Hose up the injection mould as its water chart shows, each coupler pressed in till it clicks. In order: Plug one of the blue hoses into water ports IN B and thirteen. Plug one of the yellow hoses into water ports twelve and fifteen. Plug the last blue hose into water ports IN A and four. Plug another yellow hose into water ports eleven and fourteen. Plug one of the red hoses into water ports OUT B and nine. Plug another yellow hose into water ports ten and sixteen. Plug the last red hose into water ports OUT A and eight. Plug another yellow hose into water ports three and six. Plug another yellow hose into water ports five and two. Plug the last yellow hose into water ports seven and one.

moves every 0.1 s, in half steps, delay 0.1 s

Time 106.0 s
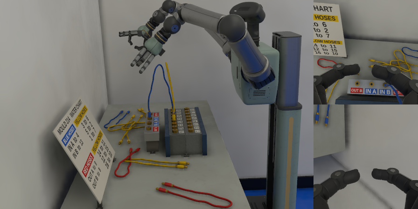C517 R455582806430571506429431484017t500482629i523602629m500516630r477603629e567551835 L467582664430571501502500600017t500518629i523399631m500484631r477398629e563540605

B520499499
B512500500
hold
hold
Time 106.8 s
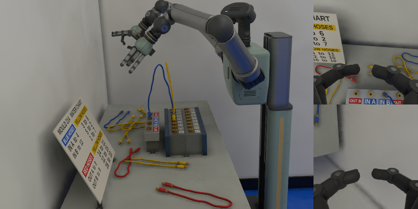C517 R446581806429571506429431484017t500482629i523602629m500516630r477603629e558551836 L458582665429571501502500600017t500518629i523399631m500484631r477398629e554540606

R495538474501500478500e464478457
R491558464501502468500e449470434
R486570457500502462500e431480421
R484584457500502460500e419496415
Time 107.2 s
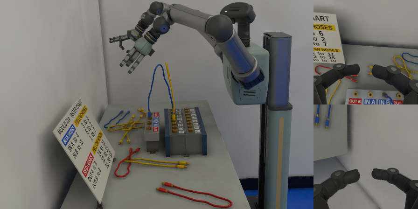C517 R444590802440580507420442484017t500482629i523602629m500516630r477603629e552547828 L458582665429571501502500600017t500518629i523399631m500484631r477398629e554540606

R486594459500502460500e422502411
R489602466501502466500e429518421
R491606472501500470500e431536433
R495614480501500474500e436550448
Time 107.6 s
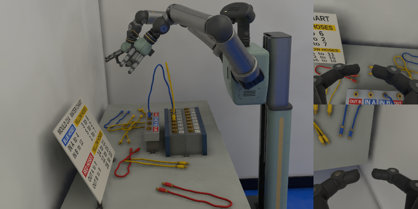C517 R441610793466594508407468485017t500482629i523602629m500516630r477603629e536547810 L458582664430571501502500600017t500518629i523399631m500484631r477398629e554540606

R495616486501500480500
R496622490499502482500
R498620494499502484500
R500612494502500488500
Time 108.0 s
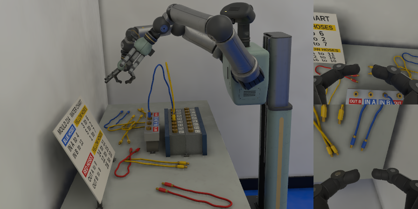C517 R440636790483598509402485485017t500482629i523602629m500516630r477603629e524560801 L458582664430571501502500600017t500518629i523399631m500484631r477398629e554540606

R500600494502500490500
R500578496500500492500
R502554498500500494500
R502526500
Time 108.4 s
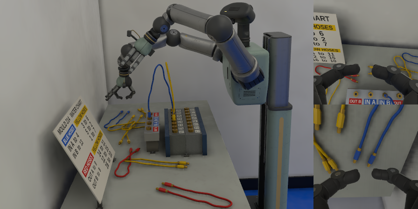C517 R439658788492599510401494485017t500482629i523602629m500516630r477603629e517573796 L458582664430571501502500600017t500518629i523399631m500484631r477398629e554540606

hold
R504498500
hold
R502502500500502500500
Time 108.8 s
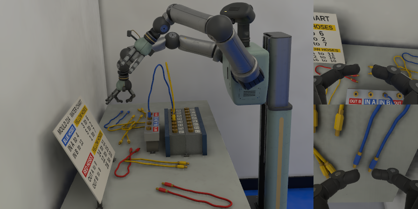C517 R439662788493599510401495486017t500482629i523602629m500516630r477603629e516575795 L458582664430571501502500600017t500518629i523399631m500484631r477398629e554540606

R504516498500514500500
R506532494500526500500
R506544492500532500500
R504552492500528500500
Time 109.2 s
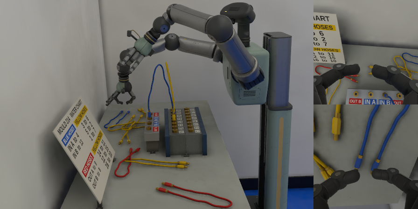C517 R439665788494599510400495495017t500482629i523602629m500516630r477603629e515578794 L458582664430571501502500600017t500518629i523399631m500484631r477398629e554540606

R504554496500516502500
R504554500500506502500
R504550502
R504544500
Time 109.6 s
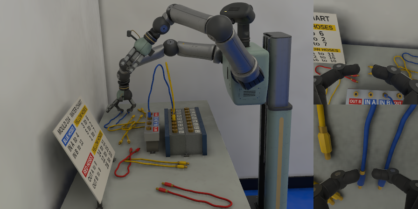C517 R440677787496599511401495509017t500482629i523602629m500516630r477603629e513586793 L458582664430571501502500600017t500518629i523399631m500484631r477398629e554540606

R504526500 L502498500
hold
Rm500500501
Rt500498503
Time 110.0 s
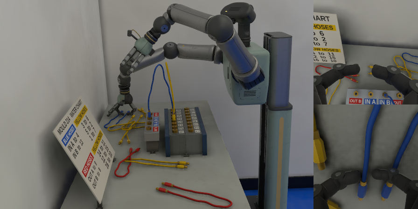C517 R440682787495599511401494510016t500483627i523602629m500516630r477603629e513589793 L458582664429571502502500600017t500518629i523399631m500484631r477398629e554540606

hold
Rt500498504
R502508500t500500503m500499501
Rt500503502m500496501
R502508500500500500500m500495500
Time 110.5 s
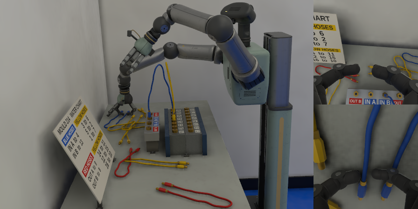C517 R440682787496599511401495510015t500483627i523602629m500516630r477603629e513589793 L458582664429571502502500600017t500518629i523399631m500484631r477398629e553540606

Rt500503501m500495500
Rt500502502m500496501
Rt500502502m500496501
Rt500502502m500496501
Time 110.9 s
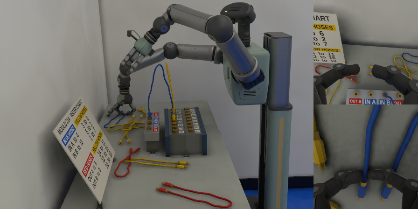C517 R440682786496599511401495510006t500487627i523602629m500510630r477603629e513589793 L458582664429571502502500600017t500518629i523399631m500484631r477398629e554540606

Rt500503501m500495500
Rt500503501m500495500
R504510502t500499501m500498500
Rt500501500i500499501m500497498r500499501
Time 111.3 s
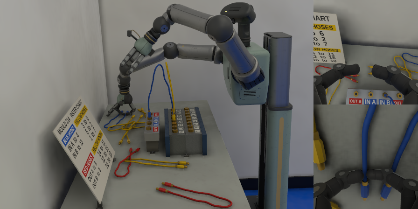C517 R439682786495599511401494510003t500488628i523602629m500509631r477603629e513589793 L458582664429571502502500600017t500518629i523399631m500484631r477398629e554540606

Rt500503499i500495504m500494497r500497503
Rt500504499i500494505m500491496r500493506
Rt500504499i500494505r500492506
Ri500494505r500493506
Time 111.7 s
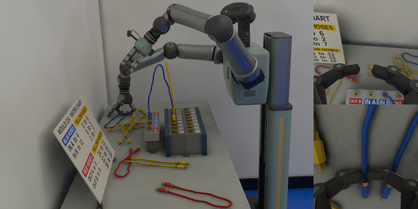C517 R440682786495599511401494510002t500488627i523598633m500508630r477598633e513589793 L458582664429571502502500600017t500518629i523399631m500484631r477398629e554540606

Ri500494505r500494505
Ri500494505r500493504
R504504502t500506498i500494505m500490494r500496503
R504482502t500511494i500495504m500482487r500500499e500486492 L500500500
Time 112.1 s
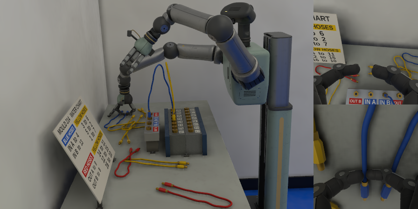C517 R439682786495599511401494510002t500488628i523596635m500508630r477590639e513589793 L458582664429571502502500600017t500518629i523399631m500484631r477398629e554540606

R506456502t500516489i500495504m500474479r500501499
R504434502500494500500t500516489i500496503r500501499
R506428502500488500500t500516489i500497502m500475480r500502499
R504426502498476500500t500515490m500477482r500502498 L506498500
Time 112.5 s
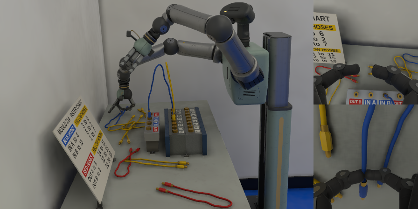C517 R440672787495599511400494507000t500489628i523591639m500506629r477586642e514583794 L457582664430571501502500600017t500518629i523399631m500484631r477398629e554540606

R502426502498464502500t500512493i500497502m500481487r500501499
R502426504500458504500t500509495i500496502m500485491
R504424504500456504500t500510494i500497502m500483489e523448515
R504424504500456504500t500513492m500480486e524448511
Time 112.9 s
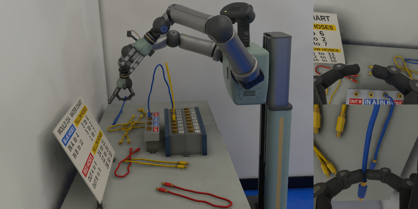C517 R439656787490599508402492480000t500489628i523586641m500506630r477583644e517573798 L458582664430571501502500600017t500518629i523399631m500484631r477398629e554540605

R502424504502454506500t500514491i500498501m500478483r500505497
R502424504502454506500t500516489i500501499m500476480
R502424504502456506500t500517488m500474478
R502424504504456506500i500499500
